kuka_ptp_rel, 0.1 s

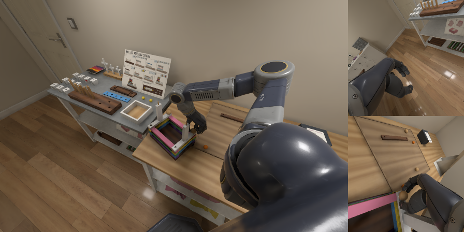R joints 59 96 -110 96 90 -99 156, 379 -360 119, -4 19 -98, -56 -82 -14, 31, tips 15 24 124, 24 69 125, 7 71 126, -10 43 56, -22 42 51. L joints 87 56 -49 118 58 -102 12, 386 410 251, 0 0 -100, -99 -17 0, 32, tips 15 -23 124, 23 -70 125, 7 -70 125, -10 -40 66, -22 -39 59. Torso joints 608. Base. Head -34 46. Camera 100 -46 651, 57 -39 -72, -56 -83 0

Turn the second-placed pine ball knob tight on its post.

R: PTP_REL {A1 0.83, A2 0.89, A3 -0.94, A4 3.78, A5 -4.95, A6 2.85, A7 -7.60}
R: GRIP(30.6)
R: SET_ring({ring_x 0.1, ring_y -0.1, ring_z 1.5})
L: PTP_REL {A1 0.04, A2 -0.15, A3 -0.14, A4 0.04, A5 -0.15, A6 0.09, A7 -0.05}
L: GRIP(32.2)
SET_torso({t1 0.9})
